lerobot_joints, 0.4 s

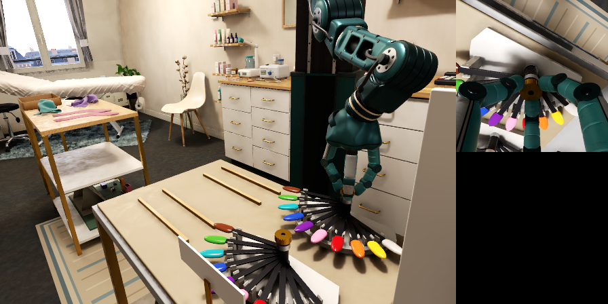R joints -44 36 43 -22 -113 -34, 409 267 91, 1 0 -100, 23 97 0, 20, tips 0 -19 152, 15 9 152, -15 9 153. Torso joints 827. Base. Camera 942 423 377, -71 -61 -35, -63 77 -6
{"j1.pos": -44.3, "j2.pos": 36.0, "j3.pos": 43.2, "j4.pos": -22.0, "j5.pos": -112.5, "j6.pos": -34.2, "grip.pos": 13, "thumb_x.pos": 0.0, "thumb_y.pos": -18.8, "thumb_z.pos": 152.3, "index_x.pos": 15.2, "index_y.pos": 8.8, "index_z.pos": 152.3, "middle_x.pos": -15.5, "middle_y.pos": 8.9, "middle_z.pos": 152.5, "t1.pos": 827.1, "forward.pos": 0.0, "left.pos": 0.0, "turn_left.pos": 0.0}

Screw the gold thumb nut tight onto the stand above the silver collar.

{"j1.pos": -36.8, "j2.pos": 39.6, "j3.pos": 36.2, "j4.pos": 9.0, "j5.pos": -114.7, "j6.pos": 13.9, "grip.pos": 3, "thumb_x.pos": 0.0, "thumb_y.pos": -8.5, "thumb_z.pos": 147.7, "index_x.pos": 3.8, "index_y.pos": 2.1, "index_z.pos": 146.3, "middle_x.pos": -3.0, "middle_y.pos": 1.3, "middle_z.pos": 145.7, "t1.pos": 827.0, "forward.pos": 0.0, "left.pos": 0.0, "turn_left.pos": 0.0}
